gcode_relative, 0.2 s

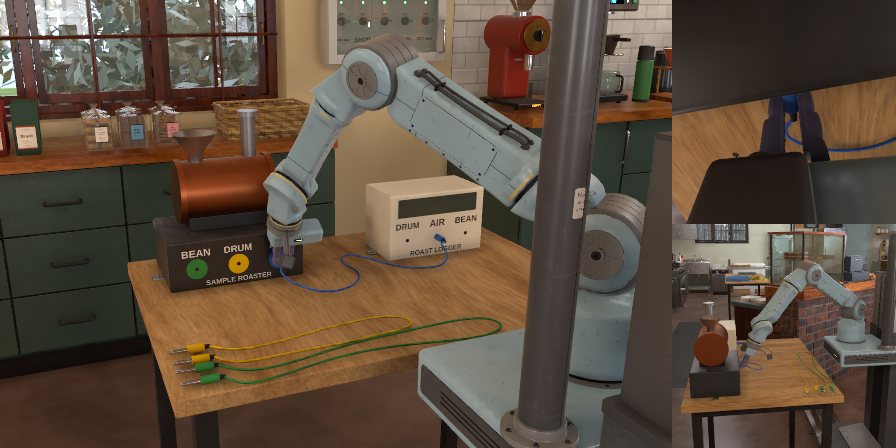R 658 274 852, 44 0 -90, -1 -100 0, 12. Camera -625 671 1344, 88 -36 -30, -38 -93 0

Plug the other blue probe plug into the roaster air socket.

G91 G1 X-0.4 Y0.1 Z0.0 A0.0 B0.0 C0.0 S22.6
